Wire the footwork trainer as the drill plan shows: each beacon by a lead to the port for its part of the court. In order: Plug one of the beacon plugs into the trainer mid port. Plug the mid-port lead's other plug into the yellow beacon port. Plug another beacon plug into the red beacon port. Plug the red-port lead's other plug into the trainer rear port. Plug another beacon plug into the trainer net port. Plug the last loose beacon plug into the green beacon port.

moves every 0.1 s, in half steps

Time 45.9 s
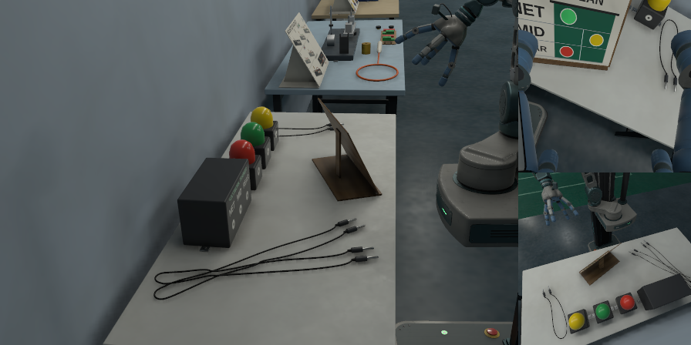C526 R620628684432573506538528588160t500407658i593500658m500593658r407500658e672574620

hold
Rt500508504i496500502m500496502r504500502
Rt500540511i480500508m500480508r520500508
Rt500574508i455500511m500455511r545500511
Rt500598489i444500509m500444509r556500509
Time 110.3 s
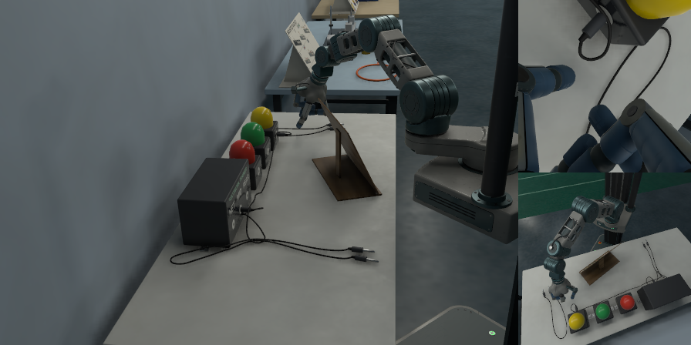C526 R530687736465589530519476595025t500448657i476500599m500493643r479500625e582600658

R451500459498490500500 B500500479
R452500460498490500500 B500500480
R453500461500490500500 B500500480
R453500462500492500500 B500500480
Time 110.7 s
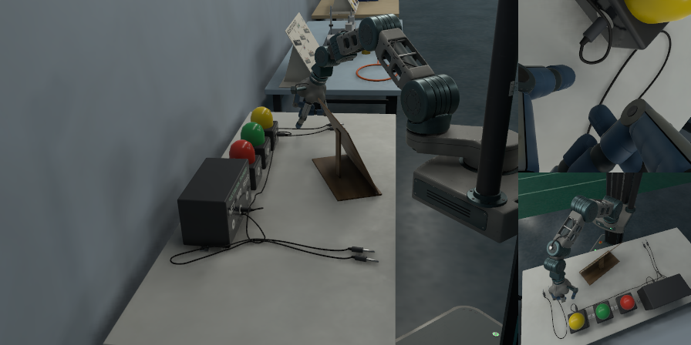C526 R529687735464589529518476595025t500448657i476500599m500493643r479500625e583599659

R456500464500492500500 B500500480
R458500466500492500500 B500500481
R457500465500492500500 B500500482
R457500464500492500500 B500500483
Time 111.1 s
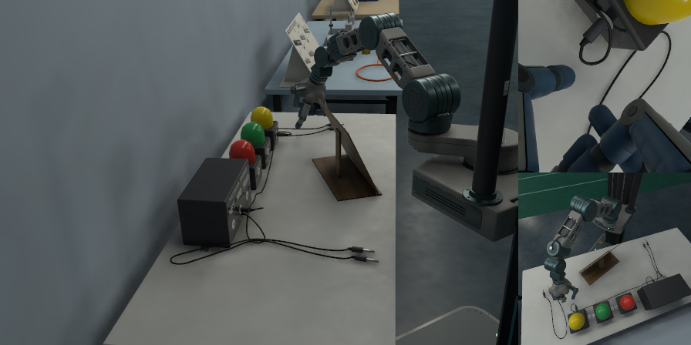C526 R529687735464589529518476595025t500448657i476500599m500493643r479500625e583598659

R460500466500492500500e481504479 B500500483
R463500470500492500500 B500500483
R464500472500494500500 B500500484
R464500470500494500500 B500500485
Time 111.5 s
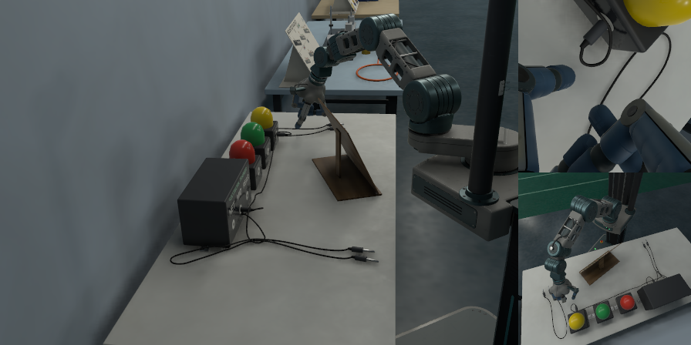C526 R528687735464589529518476595025t500448657i476500599m500493643r479500625e583599659

R465500470500494500500 B500500486
R465498471500492500500 B500500487
R469498474500494500500 B500500487
R472500476500494500500 B500500488
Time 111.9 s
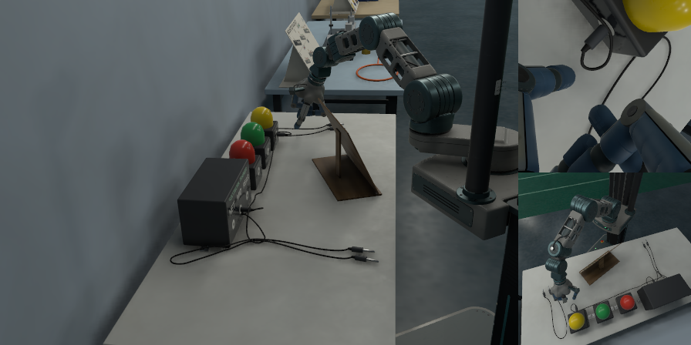C526 R528687734464589529517476596025t500448657i476500599m500493643r479500625e583598659

R472500478500494500500 B500500488
R472500478 B500500489
R476500480500496500500 B500500490
R476500480500496500500 B500500491
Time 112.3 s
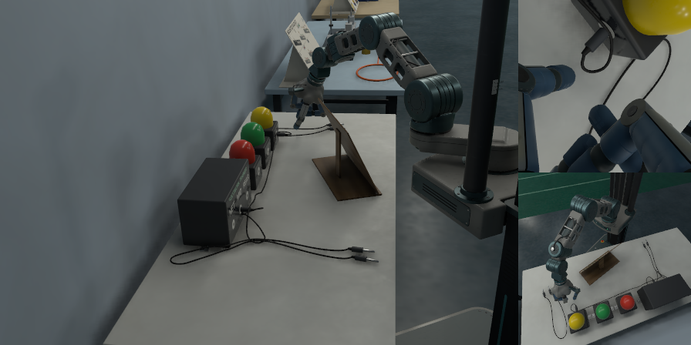C526 R527687733464589529517476596025t500448657i476500599m500493643r479500625e583598659

R478500481500496500500 B500500492
R480500483500496500500 B500500493
R481500485500496500500 B500500493
R483500486500496500500 B500500494
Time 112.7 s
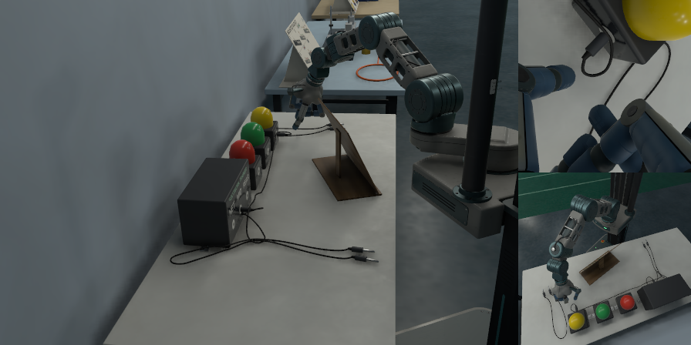C526 R526687732464589528516476596025t500448657i476500599m500493643r479500625e583598659

R486500490 B500500495
R488498489501498502500 B500500496
R489498491500498500500 B500500497
R493500492500498500500 B500500497
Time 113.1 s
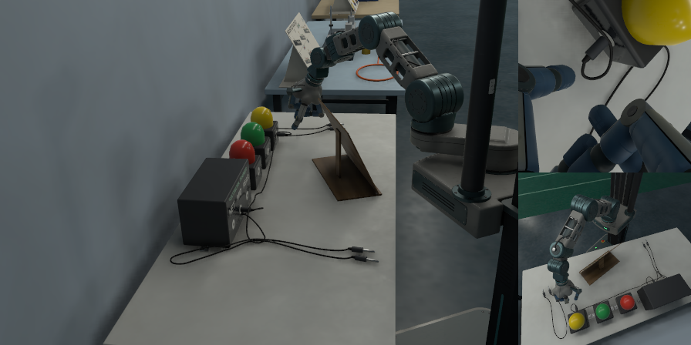C526 R525687732464589528516476596025t500448657i476500599m500493643r479500625e583598658

R494502494
R494500494500498500500
R487500485500496500500
R486500484 B502500500
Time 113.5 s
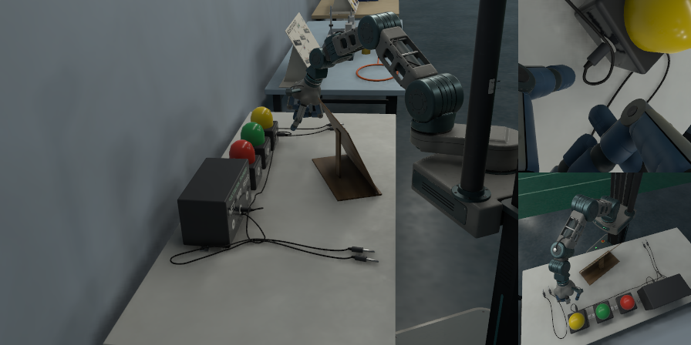C526 R523687730463589528514476596025t500448657i476500599m500493643r479500625e582598658

R494500483 B505500500
R504500486 B507500501
R508500485 B509500501
R506498479 B510500501
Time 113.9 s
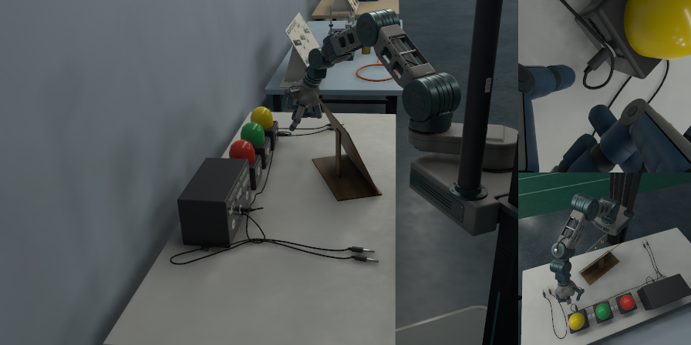C526 R523687730463589528514476596026t500448657i476500599m500493643r479500625e581596658

R507500477 B512500500
R510500473 B514500500
R512500473 B515500500
R509500470 B515500500
